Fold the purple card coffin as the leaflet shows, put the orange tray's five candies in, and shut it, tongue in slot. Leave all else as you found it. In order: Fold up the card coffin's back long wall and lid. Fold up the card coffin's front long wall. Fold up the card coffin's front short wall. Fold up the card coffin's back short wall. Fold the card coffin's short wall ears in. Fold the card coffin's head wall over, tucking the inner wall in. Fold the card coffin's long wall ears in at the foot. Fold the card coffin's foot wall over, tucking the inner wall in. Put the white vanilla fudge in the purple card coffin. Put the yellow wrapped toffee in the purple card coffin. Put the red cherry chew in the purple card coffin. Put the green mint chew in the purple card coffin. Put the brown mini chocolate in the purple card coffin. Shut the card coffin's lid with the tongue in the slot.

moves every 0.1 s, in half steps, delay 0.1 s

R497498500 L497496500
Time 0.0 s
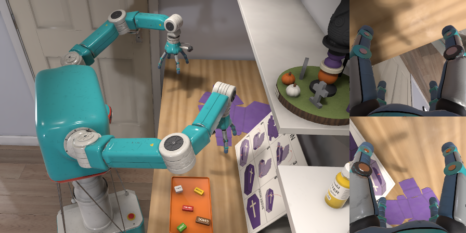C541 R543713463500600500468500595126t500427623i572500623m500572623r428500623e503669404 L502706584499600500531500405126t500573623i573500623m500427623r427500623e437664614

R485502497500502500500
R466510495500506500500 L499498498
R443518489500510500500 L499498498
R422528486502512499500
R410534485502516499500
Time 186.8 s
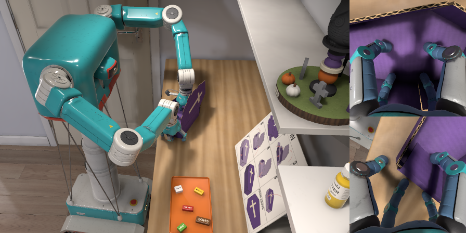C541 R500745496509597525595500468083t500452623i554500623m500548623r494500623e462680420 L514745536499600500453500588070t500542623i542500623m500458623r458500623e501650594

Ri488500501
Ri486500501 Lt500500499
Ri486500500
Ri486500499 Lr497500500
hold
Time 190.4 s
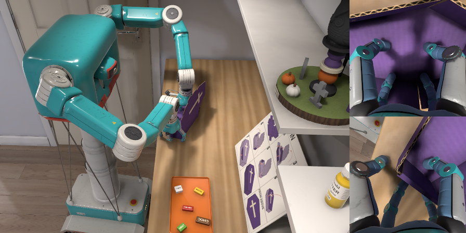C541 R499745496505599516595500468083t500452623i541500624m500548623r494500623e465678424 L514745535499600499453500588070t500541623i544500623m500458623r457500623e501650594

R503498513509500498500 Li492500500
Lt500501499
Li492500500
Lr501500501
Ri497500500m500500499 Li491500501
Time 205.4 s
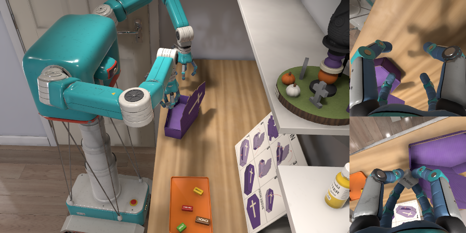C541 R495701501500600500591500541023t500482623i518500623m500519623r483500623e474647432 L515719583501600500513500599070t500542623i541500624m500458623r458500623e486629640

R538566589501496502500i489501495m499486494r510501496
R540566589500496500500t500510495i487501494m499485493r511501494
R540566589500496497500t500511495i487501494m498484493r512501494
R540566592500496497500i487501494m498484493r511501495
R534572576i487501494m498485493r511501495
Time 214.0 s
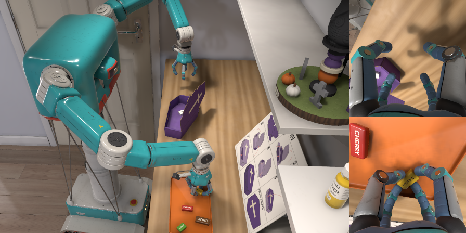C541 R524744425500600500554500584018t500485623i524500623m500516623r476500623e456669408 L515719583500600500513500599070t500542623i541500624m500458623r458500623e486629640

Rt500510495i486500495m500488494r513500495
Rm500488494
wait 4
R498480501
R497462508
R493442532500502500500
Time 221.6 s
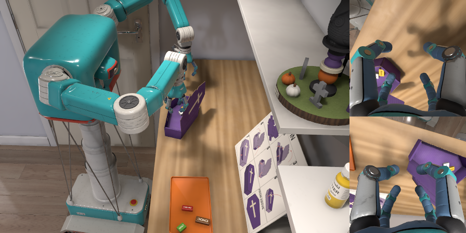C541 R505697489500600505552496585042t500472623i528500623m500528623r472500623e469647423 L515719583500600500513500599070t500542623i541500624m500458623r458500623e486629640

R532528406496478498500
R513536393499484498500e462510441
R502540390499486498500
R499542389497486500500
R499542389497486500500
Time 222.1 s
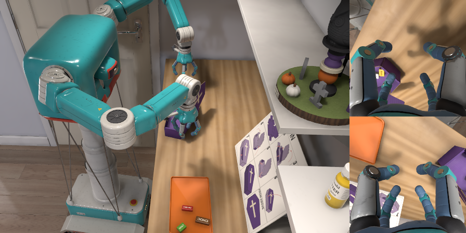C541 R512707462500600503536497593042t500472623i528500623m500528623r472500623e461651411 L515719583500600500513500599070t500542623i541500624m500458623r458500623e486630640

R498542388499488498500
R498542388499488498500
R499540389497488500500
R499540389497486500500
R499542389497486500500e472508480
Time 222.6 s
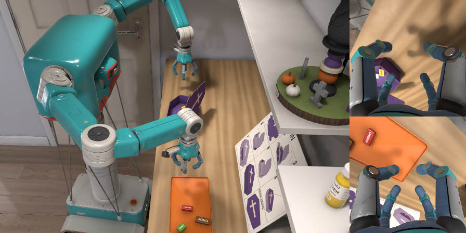C541 R512719431500600501524499597042t500472623i528500623m500528623r472500623e449656399 L515719583500600500513500599070t500542623i541500624m500458623r458500623e486630640

R498540391497488500500
R498532412499490498500
R497522439499492498500
R498510470
R501500492
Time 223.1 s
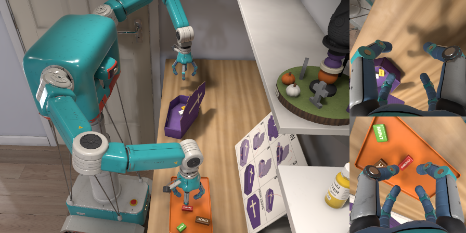C541 R512728407500600500515500599042t500472623i528500623m500528623r472500623e443659395 L515719583500600500513500599070t500542623i541500624m500458623r458500623e486629640

R500496500500500500500
R498496501
R498500501t500497500i503500500m500503500r497500500
R498512501
R498528501500498500500
R498544501500496500500
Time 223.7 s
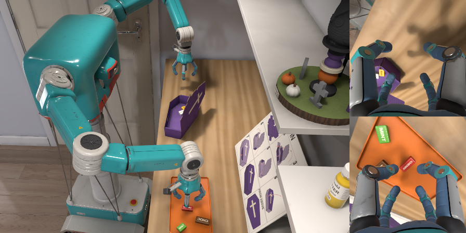C541 R513730407500600500515500599046t500470623i530500623m500530623r471500623e443660396 L515719583500600500513500599070t500542623i541500624m500458623r458500623e486629640

R499550498500496500500
R499544498
R498532501
R498522501
R497514500
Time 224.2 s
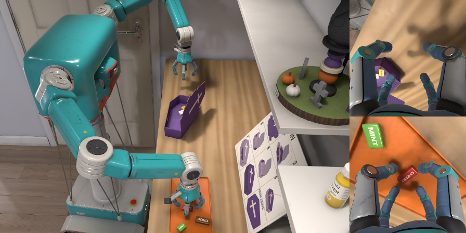C541 R513741407500600500512500599048t500470623i531500623m500531623r470500623e444666397 L515719583500600500513500599070t500542623i541500624m500458623r458500623e486629640

R499504498
hold
hold
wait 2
Rt500505500i495500500m500496500r504500500
hold
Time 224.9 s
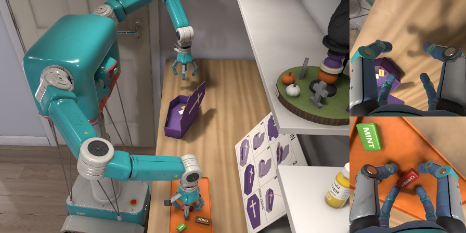C541 R513744407500600500512500599048t500470623i531500623m500531623r470500623e444667398 L515719583500600500513500599070t500542623i541500624m500458623r458500623e486629640

Rt500505500m500496500r504500500
Rt500505500i495500500m500495500r504500500
Rt500505500i495500500r504500500
R498498501t500505500m500496500r504500500
Rt500505500i501500500m500495500r499500500
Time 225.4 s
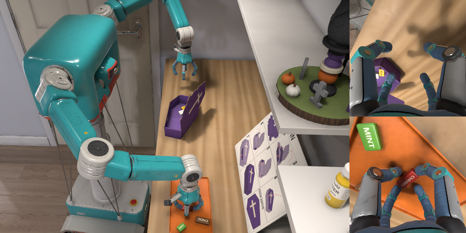C541 R513744407500600500512500599034t500477623i525500623m500525623r474500623e444667398 L515719583500600500513500599070t500542623i541500624m500458623r458500623e486629640

Rt500505500
Rt500505500m500495500
Rt500505500m500495500
Rt500505500m500495500
Rt500505500m500495500
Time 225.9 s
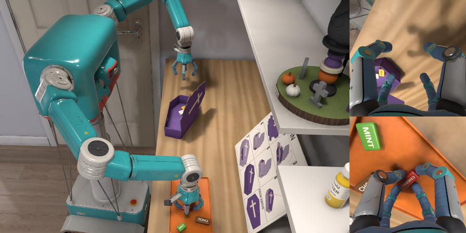C541 R513744407500600500512500599019t500486623i526500623m500518623r473500623e444667398 L515719583500600500513500599070t500542623i541500624m500458623r458500623e486629640

Rt500505500m500495500
Rt500502499i497500499m500497499r503500499
Rt500505497i491500497m500492496r508500498
Rt500508495i487500495m500487493r513500496
Rt500509494i487500495m500486492r513500495
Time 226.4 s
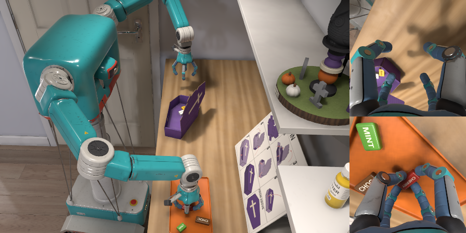C541 R513744407500600500512500599014t500488623i525500623m500516623r475500623e444667398 L515719583500600500513500599070t500542623i541500624m500458623r458500623e486629640

Rt500508495m500487493
hold
hold
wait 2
R498480501
R499460508
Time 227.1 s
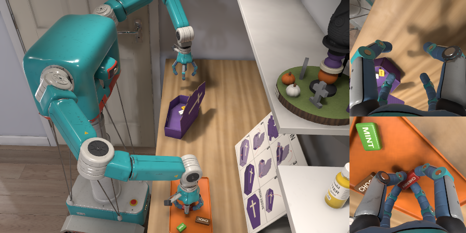C541 R513744407500600500512500599013t500489622i524500623m500515623r475500622e444667398 L515719583500600500513500599070t500542623i541500624m500458623r458500623e486629640

R503444534500504500500
R507436566500506500500e515466505
R511434589500510500500
R511436604500512500500
R511438610500512500500
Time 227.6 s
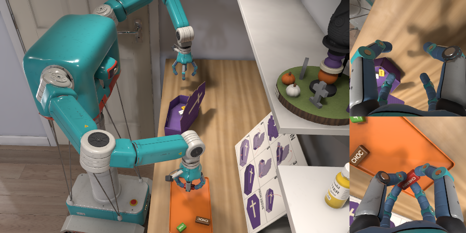C541 R515729423500600500518500598013t500489622i524500623m500515623r475500622e447660398 L515719583500600500513500599070t500542623i541500624m500458623r458500623e486629640

R512438609500512500500
R514436610500512500500
R512436611500512500500e550474549
R512438611503512500500e549470553
R512438611503512500500e550476560
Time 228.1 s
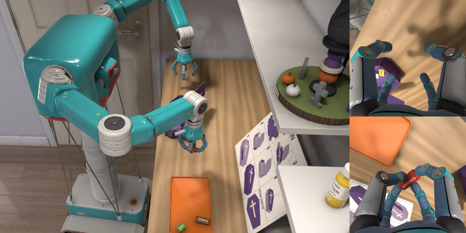C541 R518712453500600500529500596013t500489622i524500623m500515623r475500622e459655409 L515719583500600500513500599070t500542623i541500624m500458623r458500623e486629640

R511436610500512500500
R512438609500512500500
R509436608500512500500
R500442603500514500500
R469456583502518499500
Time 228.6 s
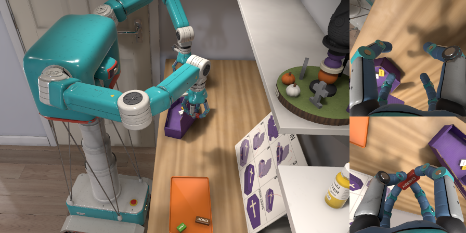C541 R521695483500600500540500592013t500489622i524500623m500515623r476500622e472647428 L515719583500600500513500599070t500542623i541500624m500458623r458500623e486629640

R432474562502524499500e501478507
R401486541500528500500
R384494532500530500500
R387504532500532500500
R407516533501532502500
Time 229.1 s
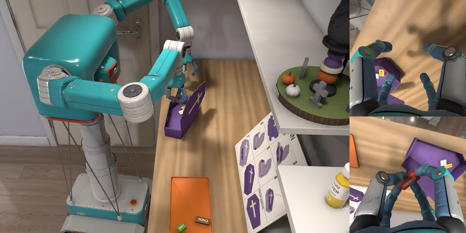C541 R499691497501600500561500579013t500489622i524500623m500515623r476500622e472643430 L515719583500600500513500599070t500542623i541500624m500458623r458500623e486629640

R456542544501528502500
R503570556500526500500
R533588562500526500500
R544594563501524502500
R547594563500524500500
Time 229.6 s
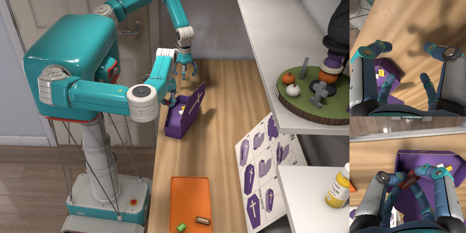C541 R495708511500600500580500561013t500489622i524500623m500515623r476500622e476650439 L515719583500600500513500599070t500542623i541500624m500458623r458500623e486629640

R547594560500522497500
R543598550502518499500e504552565
R537598534502514499500
R526586515500508497500
R511568504
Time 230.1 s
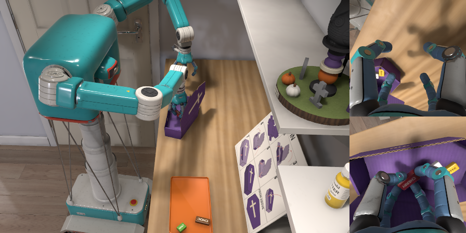C541 R506735524500600500589500546013t500489622i524500623m500515623r476500622e479666458 L515719583500600500513500599070t500542623i541500624m500458623r458500623e486629640

R504542499
R499522498500500500500
hold
hold
R500496500
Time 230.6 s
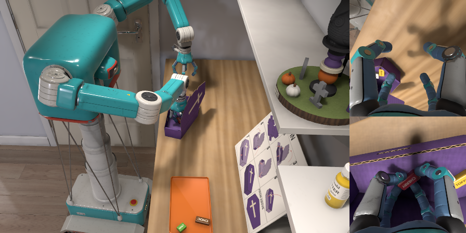C541 R507744524500600500589500546013t500489622i524500623m500515623r476500622e477672461 L515719583500600500513500599070t500542623i541500624m500458623r458500623e486629640

hold
Rt500506497i491500497m500490495r509500497
Rt500502499i497500499m500496498r503500499
Rt500499500i501500500m500501500r499500500
Rt500498500i502500500m500502500r498500500
Rt500497500i503500500m500503500r497500500
Rt500496500i504500500m500504500r496500500
Rt500485500i510500500m500512500r490500500
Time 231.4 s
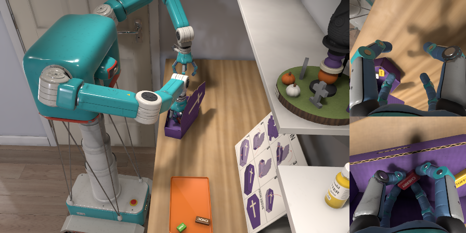C541 R508744524500600500589500546018t500486623i526500623m500518623r473500623e477672461 L515719583500600500513500599070t500542623i541500624m500458623r458500623e486629640

Ri507500500r493500500
Ri503500500r497500500
Rt500496500i497500500r503500500
Ri496500500r505500500
hold
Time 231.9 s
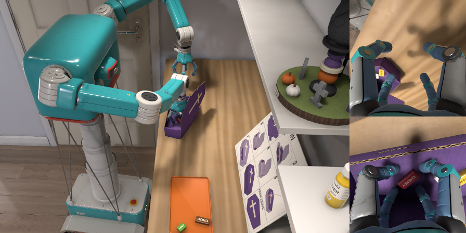C541 R508744524500600500589500546044t500471623i533500623m500529623r467500623e477672461 L515719583500600500513500599070t500542623i541500624m500458623r458500623e486629640

R497494500t500499500
R497480500
R496464501
R491444502
R486428499
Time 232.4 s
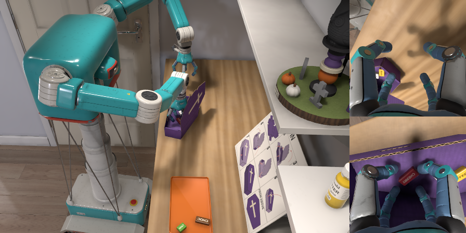C541 R507740524500600500589500546046t500470623i530500623m500529623r471500623e478670460 L515719583500600500513500599070t500542623i541500624m500458623r458500623e486629640

R474416483500498500500e505450464
R462414462500496500500
R454414447500494500500
R449414438500492500500
R447412432500492500500
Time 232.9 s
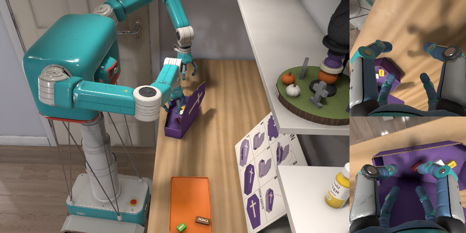C541 R499719517501600500588499548046t500470623i530500623m500529623r471500623e478658448 L515719583500600500513500599070t500542623i541500624m500458623r458500623e486629639

R449412433498492501500
R472426434500492503500
R503442436500492503500
R548466440500490500500
R584488441500490500500e487492476
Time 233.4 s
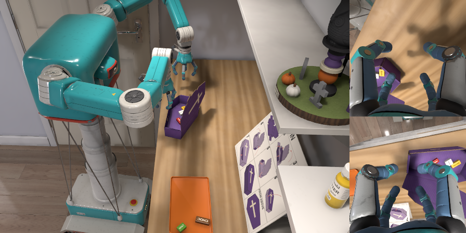C541 R491698499500600500584500555046t500470623i530500623m500529623r471500623e472647429 L515719583500600500513500599070t500542623i541500624m500458623r458500623e486629639

R590502435498490501500
R575508427498490501500
R542518408499492498500
R510528393
R497532386500496500500
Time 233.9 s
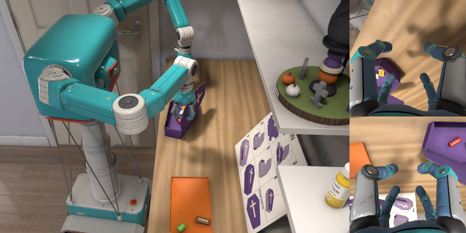C541 R511700479500600500578500562046t500470623i530500623m500530623r471500623e468648420 L515719583500600500513500599070t500542623i541500624m500458623r458500623e486629640

R493534385500496500500
R491534386
R491534386499496498500e446506447
R493534385e448502455
R493534385500498500500
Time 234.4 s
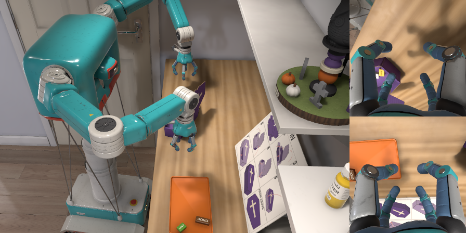C541 R510710447500600500576500565046t500470623i530500623m500529623r471500623e453651403 L515719583500600500513500599070t500542623i541500624m500458623r458500623e486629640

R491534386500496500500
R491534386
R494532386500496500500
R493534385
R491534386500498500500
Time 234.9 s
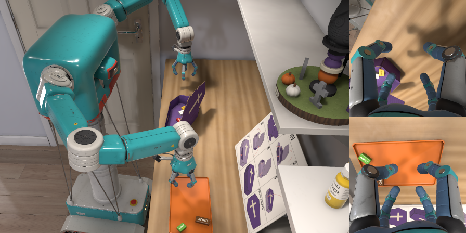C541 R508720415500600501574500567046t500470623i530500623m500530623r471500623e440654394 L515719583500600500513500599070t500542623i541500624m500458623r458500623e486629640

R492532390499496498500e485510492
R494526410
R495518436
R497508469
R498500491
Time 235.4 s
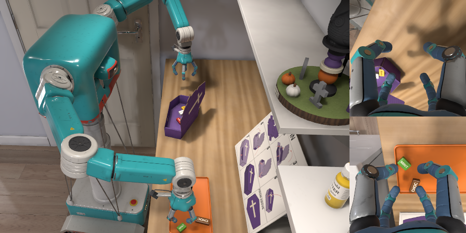C541 R507728389500600500573499569046t500470623i530500623m500530623r471500623e436657392 L515719583500600500513500599070t500542623i541500624m500458623r458500623e486629640

hold
hold
R500512506t500501500i498500500m500497500r502500500
R498528510500502500500t500505499i493500498m500492498r507500498
R496542514498504501500t500501500i499500500m500498500r501500500
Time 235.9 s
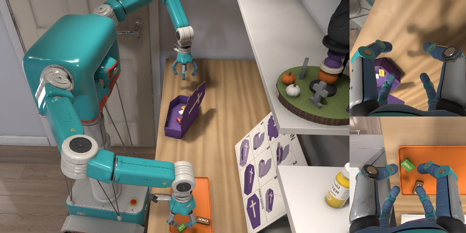C541 R507731389501600500573499569044t500471623i529500623m500528623r471500623e436658392 L515719583500600500513500599070t500542623i541500624m500458623r458500623e486629640

R495548512498504501500t500504499i494500499m500494498r506500499
R497544508500504500500t500500501i500500501m500499500r500500501
R498534504t500504499i495500499m500495499r505500499
R498522501t500499501i503500501m500504501r497500501
R497512500
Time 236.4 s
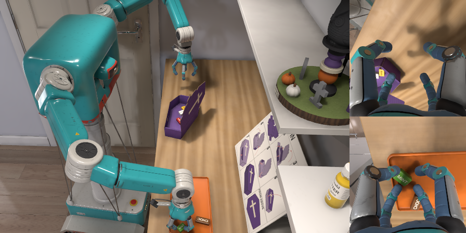C541 R506742391500600500575500566035t500474623i525500622m500523622r476500622e438664393 L515719583500600500513500599070t500542623i541500624m500458623r458500623e486629640

R497506500
hold
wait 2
Rt500505500i495500500m500496500r504500500
hold
Rt500506500i495500500r505500500
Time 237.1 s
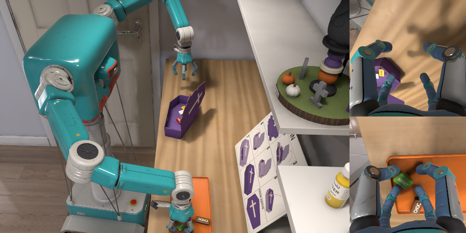C541 R506744391500600500575500566039t500474623i527500623m500527623r474500623e438666393 L515719583500600500513500599070t500542623i541500624m500458623r458500623e486629640

Rt500506500i495500500m500496500r505500500
Rt500505500i495500500m500496500r505500500
Rt500506500i495500500m500496500r505500500
Rt500500499i495500500m500501500r501500500
Rt500500499i495500500
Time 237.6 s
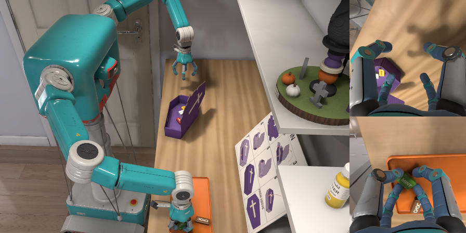C541 R506744391500600500575500566027t500482624i519500623m500522623r479500624e438666393 L515719583500600500513500599070t500542623i541500624m500458623r458500623e486629640

Ri495500500r499500500
Ri495500500
Ri495500500
Ri494500500
Rt500501500i498500499m500498500r503500499
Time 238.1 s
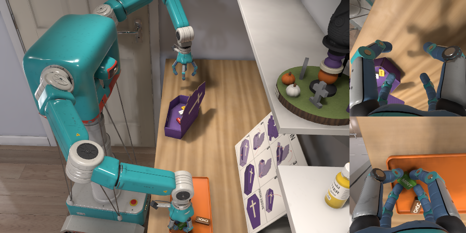C541 R506744391500600500575500566029t500481623i513500624m500524623r479500624e438666393 L515719583500600500513500599070t500542623i541500624m500458623r458500623e486629640

Rt500505498i493500496m500493498r508500497
Rt500507497i491500494m500490496r512500495
hold
hold
Rm500492497
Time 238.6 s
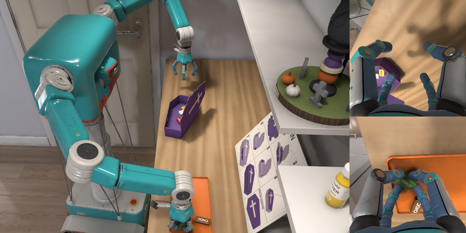C541 R506744391500600500575500566026t500483623i511500623m500522623r480500623e438666393 L515719583500600500513500599070t500542623i541500624m500458623r458500623e486629640

hold
Ri492500496
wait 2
R500480503
R499462511
R502448538
R503442571500502500500e500466497
R505442597e507466502
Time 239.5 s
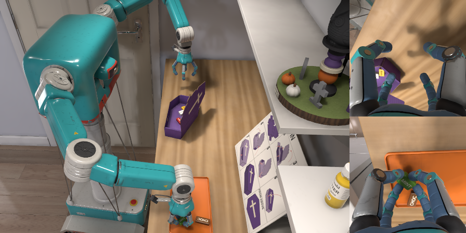C541 R507737394500600500575500566026t500483623i511500623m500522623r480500623e437662393 L515719583500600500513500599070t500542623i541500624m500458623r458500623e486629640

R505446612500504500500e518478508
R507448618e530482516
R507450618501502502500
R506448617502504499500
R504448618
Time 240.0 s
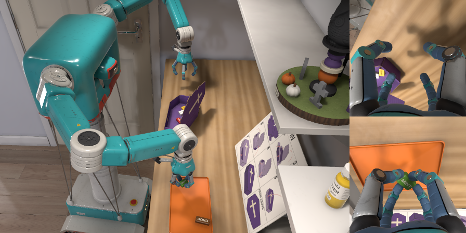C541 R508723424500600500577500564026t500483623i511500623m500522623r480500623e443655396 L515719583500600500513500599070t500542623i541500624m500458623r458500623e486629639

R506448617501502502500
R506448617501502502500
R506448617500504500500e557480554 Le500502500
R504448618e560474559
R504448618500502500500
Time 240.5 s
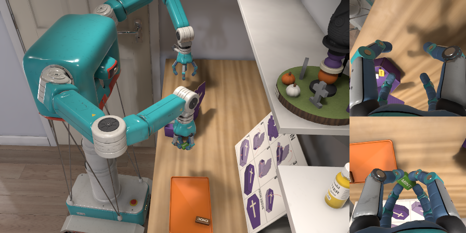C541 R510710456500600500578500562026t500483623i511500623m500522623r480500623e457652407 L515719583500600500513500599070t500542623i541500624m500458623r458500623e486629640

R502450615501504502500
R487456607503504500500
R466466598502506499500
R430478582500508500500i493500497m501492497
R406492569500510500500
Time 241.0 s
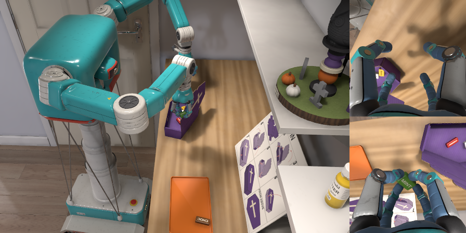C541 R509699484500600500580500560026t500483623i511500623m500522623r480500623e470647424 L515719583500600500513500599070t500542623i541500624m500458623r458500623e486630640

R412510560502510499500
R438530559502510499500
R483560557500508500500
R524584556501508502500m501492497e523544557
R546596556501508502500m501492497
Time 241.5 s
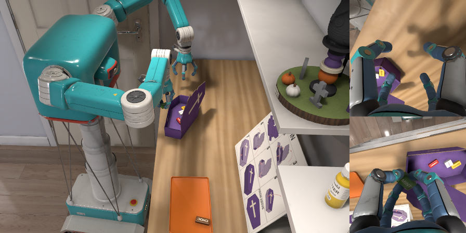C541 R490704503501600500586500552026t500483623i511500623m500522623r480500623e474650433 L515719583500600500513500599070t500542623i541500624m500458623r458500623e486630640

R549600553500508500500t500507497i491499495m501491496r512499495
R545604540499506498500i490499495m502489496r513499495
R544602526499504498500t500509496i489499494m502488495r514499494
R530588511i489499494m502488495r514499494
R516568500i489499494m502488495r514499494
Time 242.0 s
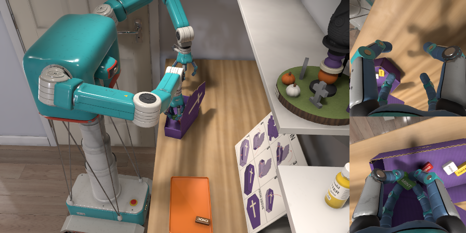C541 R503733516499600499589501546025t500483623i511500623m500522622r480500623e478666450 L515719583500600500513500599070t500542623i541500624m500458623r458500623e486629640

R505544496502500499500t500507497i491499496m502490496r512499495
R500520500t500505498i493499497m502492497r510499496
R499512498t500507496i493499496m502492497r511499495
Rt500509496i491499496m502491498r513499495
Rt500510495i490499495m502490497r515499493
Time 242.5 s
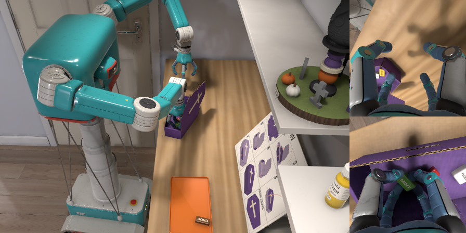C541 R505743516500600500589500546026t500482623i511500622m500521621r480500623e476672451 L515719583500600500513500599070t500542623i541500624m500458623r458500623e486629640

Ri491499496m502491498r515499494
Ri491499496m502491497r514499493
R499504498i491499496m502491497r514499493
R497502497t500510495i491499496m502491497r514499493
R495502494i491499496m502491498r514499494
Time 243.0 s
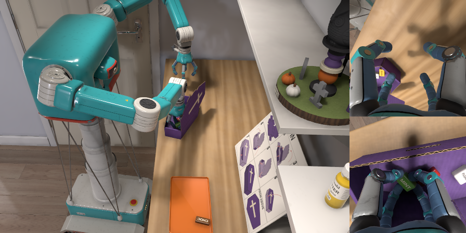C541 R505743516500600501589499546025t500482623i511500622m500521621r480500623e476672451 L515719583500600500513500599070t500542623i541500624m500458623r458500623e486629640

R493502492i491499496m502491498r514499494
R493504492i491498496m502490497r514498494
R496506495i491498496m502490497r514498494
Rt500510495i491498496m502490497r514498494
Ri491498496m502491497r514498494
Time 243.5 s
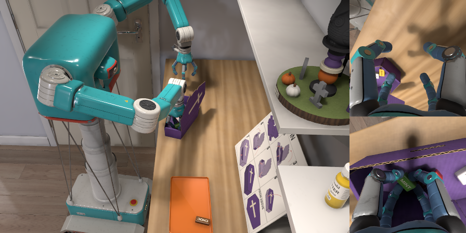C541 R505743515500600501589499546025t500482623i511500622m500521621r480500623e476673450 L515719583500600500513500599070t500542623i541500624m500458623r458500623e486629640

Ri491498496m502491497r514498493
Ri491498496m502491497r514498493
Ri491498496m502491498r514498494
Ri491498496m502491498r514498494
Ri491498496m502491498r514498494
